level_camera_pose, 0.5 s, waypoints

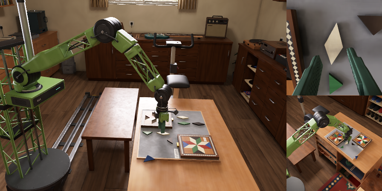R 124 792 1219, 0 100 0, 22 0 -98, 44. Base. Camera 831, 1 42 91, 100 -2 0
R531698555500600500522500402044 B500500500

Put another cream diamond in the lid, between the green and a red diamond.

R534703555500600500522500402045
